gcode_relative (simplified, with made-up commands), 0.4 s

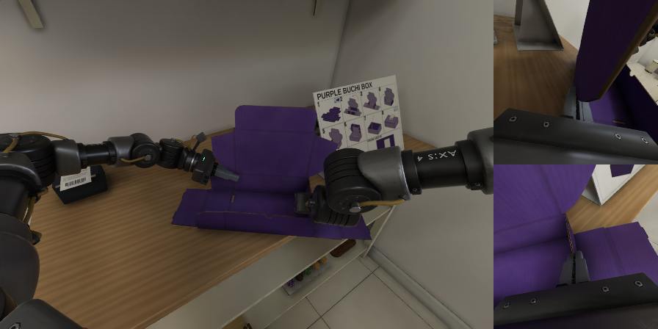R 590 36 44, 66 21 -72, 30 -96 0, 2. L 593 271 62, 27 -90 -34, -96 -30 1, 2. Base. Head 23 37. Camera 129 34 503, 73 31 -61, 39 -92 0

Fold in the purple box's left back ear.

T1 G91 G1 X0.0 Y0.0 Z0.0 A0.0 B0.0 C0.0 S0.0
T2 G91 G1 X0.0 Y0.0 Z0.0 A0.0 B0.0 C0.0 S30.4
